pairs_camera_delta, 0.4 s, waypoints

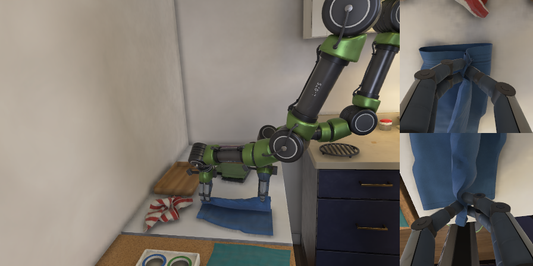R 243 248 1086, 0 96 29, 27 -28 92, 0, tips 0 -11 144, 12 1 146, -12 3 145. L 32 272 1183, 4 95 32, 34 -31 89, 0, tips 0 6 146, 12 -10 147, -12 -9 146. Base. Camera 644, -9 -96 -27

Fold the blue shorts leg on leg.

R: position x=-4 y=+46 z=-22 rotation rx=-0.2 ry=-2.0 rz=-0.3 thumb thumb_x=+0 thumb_y=+27 thumb_z=-16 index index_x=+0 index_y=-24 index_z=-14 middle middle_x=+0 middle_y=-21 middle_z=-12 | L: position x=-3 y=+22 z=-15 rotation rx=-1.3 ry=+2.8 rz=+1.2 thumb thumb_x=+0 thumb_y=-31 thumb_z=-21 index index_x=+0 index_y=+25 index_z=-13 middle middle_x=+0 middle_y=+23 middle_z=-12 | base forward=+0 left=+0 turn_left=+0.0
